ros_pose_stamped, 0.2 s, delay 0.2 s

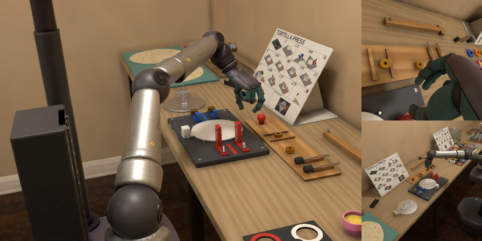R 509 464 139, -1 0 -100, 73 -68 -1, 32, tips 15 23 124, 24 70 125, 6 71 125, -10 40 66, -22 39 59. Base. Camera -12 -822 682, 20 90 -39, 97 -25 -7
pose: {position: {x: 0.5085, y: 0.4637, z: 0.1386}, orientation: {x: -0.917, y: -0.399, z: 0.004, w: 0.002}}
gripper: {position: 0.0325}
thumb: {thumb_x: 0.0148, thumb_y: 0.0230, thumb_z: 0.1243}
index: {index_x: 0.0239, index_y: 0.0704, index_z: 0.1250}
middle: {middle_x: 0.0058, middle_y: 0.0705, middle_z: 0.1252}
ring: {ring_x: -0.0101, ring_y: 0.0399, ring_z: 0.0659}
little: {little_x: -0.0216, little_y: 0.0391, little_z: 0.0594}
base: {forward: 0.0000, left: 0.0000, turn_left: 0.000}

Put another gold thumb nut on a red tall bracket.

pose: {position: {x: 0.5317, y: 0.4585, z: 0.1265}, orientation: {x: -0.871, y: -0.491, z: 0.005, w: 0.002}}
gripper: {position: 0.0322}
thumb: {thumb_x: 0.0144, thumb_y: 0.0227, thumb_z: 0.1245}
index: {index_x: 0.0239, index_y: 0.0703, index_z: 0.1249}
middle: {middle_x: 0.0059, middle_y: 0.0704, middle_z: 0.1252}
ring: {ring_x: -0.0101, ring_y: 0.0400, ring_z: 0.0655}
little: {little_x: -0.0208, little_y: 0.0393, little_z: 0.0586}
base: {forward: 0.0000, left: -0.0003, turn_left: 0.000}
